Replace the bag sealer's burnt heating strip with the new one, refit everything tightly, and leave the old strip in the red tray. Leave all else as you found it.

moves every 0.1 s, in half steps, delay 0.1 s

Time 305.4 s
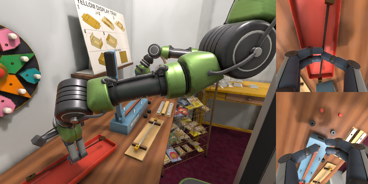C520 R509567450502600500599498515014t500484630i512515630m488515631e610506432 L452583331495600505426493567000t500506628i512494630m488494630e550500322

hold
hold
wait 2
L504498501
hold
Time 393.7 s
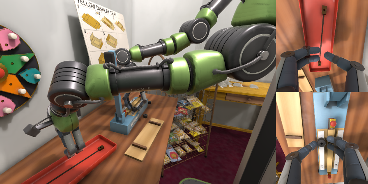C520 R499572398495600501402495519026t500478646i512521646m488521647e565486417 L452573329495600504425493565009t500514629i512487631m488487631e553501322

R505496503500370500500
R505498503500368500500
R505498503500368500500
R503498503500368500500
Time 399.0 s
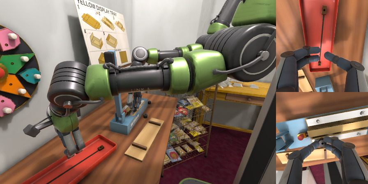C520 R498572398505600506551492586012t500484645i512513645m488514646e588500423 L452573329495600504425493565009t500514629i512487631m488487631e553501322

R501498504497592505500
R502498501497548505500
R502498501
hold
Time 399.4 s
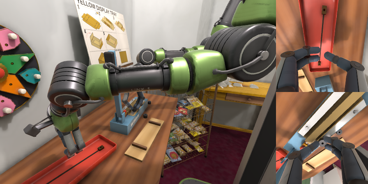C520 R498571398505600503586494551012t500485645i512513645m488514646e594502422 L452573329495600504425493565009t500514629i512487631m488487631e553501322

hold
hold
R502498501500492500500t500511496i500494498m500491497
R502498501500478500500t500499500i500499500m500499500
R502498501500450500500t500498500i500501500m500501500
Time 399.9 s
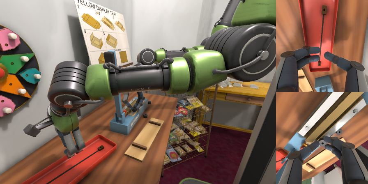C520 R498571398505600503586494551012t500484645i512513646m488514646e595502422 L452573329495600504425493565009t500514629i512487631m488487631e553501322

R504498501500422500500t500498500i500503500m500503500
R502500501498398501500t500498500i500504500m500504500
R502498499498382501500t500498500i500504500m500504500
R504498499498372501500t500498499
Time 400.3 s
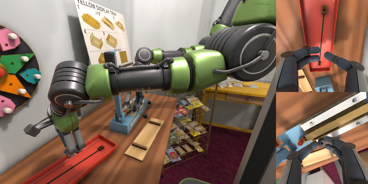C520 R498571398504600505560493580018t500481645i512516646m488517646e591501423 L452573329495600504425493565009t500514629i512487631m488487631e553501322

R504498499498368501500
R502496499496368501500i500502500m500502500
R502496499496368499500t500499500i500502500
R502496501498370499500t500499501i500502501
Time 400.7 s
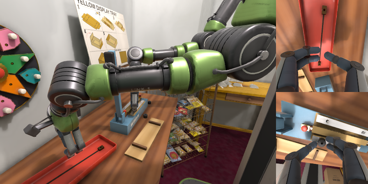C520 R499572398500600506488494599023t500479644i512518646m488519646e581497423 L452573329495600504425493565009t500514629i512487631m488487631e553501322

R504498501499370498500i500502501m500501500
R504498501499370498500
R504496501499368498500
R504496501499368498500
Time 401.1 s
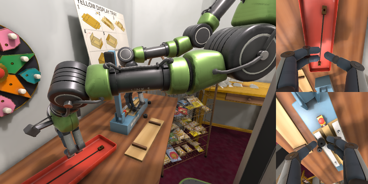C520 R498572398496600504422494563026t500478645i512521647m488521647e569489420 L452573329495600504425493565009t500514629i512487631m488487631e553501322

R505496503500368500500
R504496501500370500500
R505498503500370500500
R504498501499370498500
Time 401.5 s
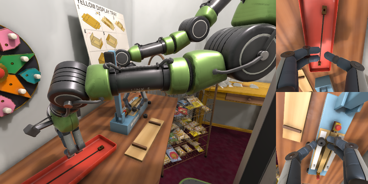C520 R498572398494600500401494490026t500478645i512521647m488521647e563484414 L452573329495600504425493565009t500514629i512487631m488487631e553501322

R505498503499368498500
R503496503500368500500
R503498503500368500500
R503498503502370499500
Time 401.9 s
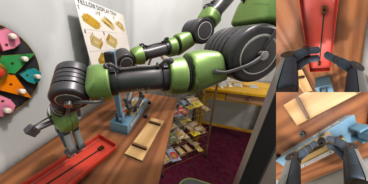C520 R498571398497600495436494424026t500478645i512521647m488521647e568486411 L452573329495600504425493565009t500514629i512487631m488487631e553501322

R502498501502370501500
R502498501501368502500
R502498501501368502500
R502498501500368500500
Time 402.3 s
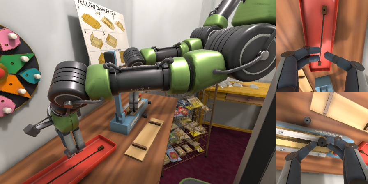C520 R498571398501600494508494400026t500478645i512521647m488521647e579494412 L452573329495600504425493565009t500514629i512487631m488487631e553501322

R502498501500370500500
R502498501501370502500
R502500501499370502500
R502498501499370502500
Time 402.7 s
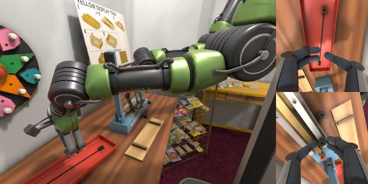C520 R498571398506600496575493434026t500478645i512521647m488521647e589500416 L452573329495600504425493565009t500514629i512487631m488487631e553501322

R501498502499378502500
R499498502499412504500
R499498502499452504500
hold
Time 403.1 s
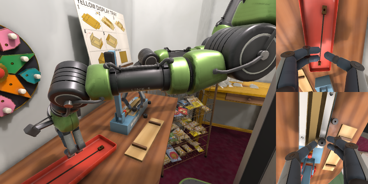C520 R498571398506600500600494498026t500478645i512521647m488521647e595502420 L452573329495600504425493565009t500514629i512487631m488487631e553501322

hold
hold
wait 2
R503498503t500503500i500496500m500497500
R503496503500504500500t500505500i500495500m500495500
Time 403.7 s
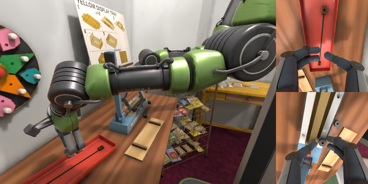C520 R498571398505600500600495506026t500478645i512521647m488521647e596503421 L452573329495600504425493565009t500514629i512487631m488487631e553501322

R503496503500526500500i500495500
R502498501502552499500t500505500i500495500m500495500
R502500501502586499500t500503499i500497499m500497499
R502500501500612500500t500511496i500492497m500491497
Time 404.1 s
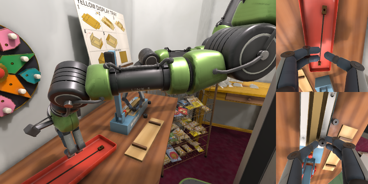C520 R498571398506600499599494488016t500482646i512515647m488517647e596503420 L452573329495600504425493565009t500514629i512487631m488487631e553501322

R502498501500630500500t500518491i500487494m500487494
R502498501501636502500t500522489i500485493m500484493
R502498501502640501500
R504498501502640501500i500485494m500484494
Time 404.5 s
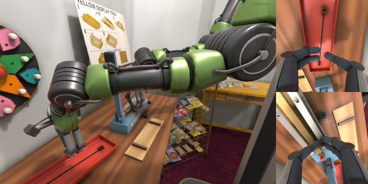C520 R498571398504600495565494424011t500485644i512513645m488515646e590500416 L452573329495600504425493565009t500514629i512487631m488487631e553501322

R504498499502638499500
R502498499502638499500
R502498499501638498500
R502498499499638498500
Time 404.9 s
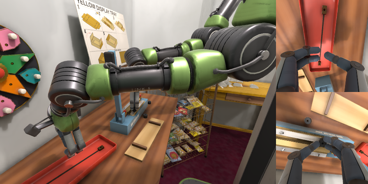C520 R499571398499600495489495401011t500485644i512512645m488514646e578494412 L452573329495600504425493565009t500514629i512487631m488487631e553501322

R502498499499638498500
R500498500500640500500
R500498500499640498500
R500498500499640498500
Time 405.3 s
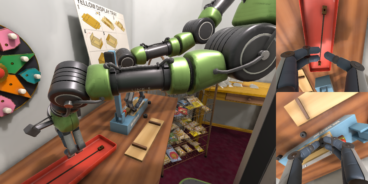C520 R499571398495600497420495440011t500485644i512512645m488514646e567486411 L452573329495600504425493565009t500514629i512487631m488487631e553501322

R500498500498638499500
R498498501498638501500
R498498501498640501500
R499500502498640501500t500519492i500488495m500485494
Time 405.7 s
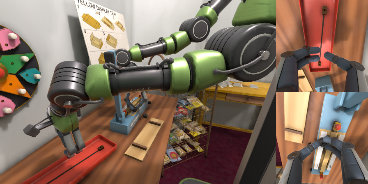C520 R499571397495600502402495517011t500485644i512512645m488514646e564484415 L452573329495600504425493565009t500514629i512487631m488487631e553501322

R499500502498640501500t500517493i500490496m500487495
R499500502498640501500t500513495i500493497m500490496
R499500502498640501500t500511496i500495498m500493497
R501500502499640502500
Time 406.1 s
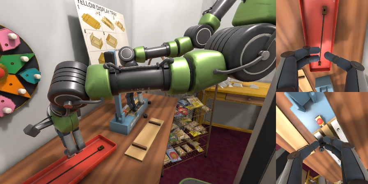C520 R499571397498600506445494583012t500484644i512511645m488513646e572491420 L452573329495600505425493565009t500514629i512487631m488487631e553501322

R501500502499640502500
R501500504499640502500t500513495m500492497
R501500504497640503500t500514495i500494498m500491497
R501500504499638504500i500493497m500490496
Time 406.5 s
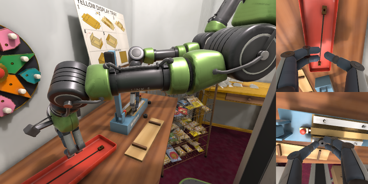C520 R498571398503600507523493597012t500484644i512512645m488514646e584498423 L452573329495600504425493565009t500514629i512487631m488487631e553501322

R503500503499634504500t500515494
R503500503499628504500
R501498502499594504500t500516493i500492497m500489495
R502498501499554504500
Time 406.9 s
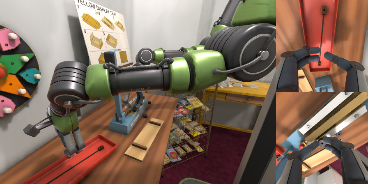C520 R498571398506600503584493553012t500484644i512512645m488514646e593502422 L452573329495600504425493565009t500514629i512487631m488487631e553501322

hold
R502500501t500512496i500494498m500491496
Rt500507498i500498500m500494498
Rt500503500i500501501m500497499
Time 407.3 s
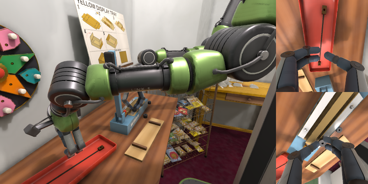C520 R498571398505600502592494540012t500484644i512512646m488515646e595503422 L452573329495600504425493565009t500514629i512487631m488487631e553501322

R502500501500496500500t500502499m500498499
R502500501500488500500t500501500i500499500m500499500
R502500501500472500500t500500499i500500499m500501500
R504500501500444500500t500498499i500502499m500502500
R504500501500418500500t500497499i500503499m500503499
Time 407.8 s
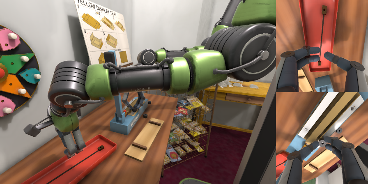C520 R498571398505600503589494546014t500483645i512513646m488516646e595503422 L452573329495600504425493565009t500514629i512487631m488487631e553501322

R504500499498394501500m500503500
R502498499498380501500t500499500i500502500
R502496499498374501500
R502496499498372501500
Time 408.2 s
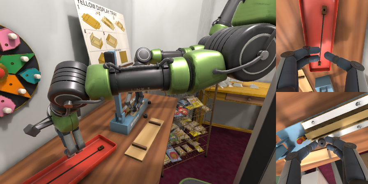C520 R499572398503600505551494586020t500480644i512516645m488518646e590501423 L452573329495600504425493565009t500514629i512487631m488487631e553501322

R502498499498372499500
R502498499498372499500
R502496501498372499500
R504496501498372499500
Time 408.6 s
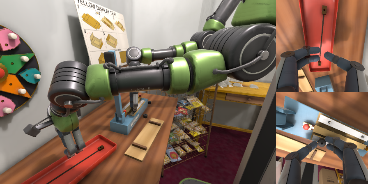C520 R498572398499600506478494597021t500479644i512516645m488519646e579496422 L452573329495600504425493565009t500514629i512487631m488487631e553501322

R504496501498372501500
R504496501500372500500t500501500
R505498503500372500500
R505498503499374498500
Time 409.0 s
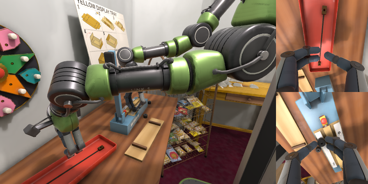C520 R498572398495600503417494556021t500479644i512516645m488519646e568489419 L452573329495600504425493565009t500514629i512487631m488487631e553501322

R505498503499374498500
R502496501499372498500
R504496501500372500500
R504496501500372500500
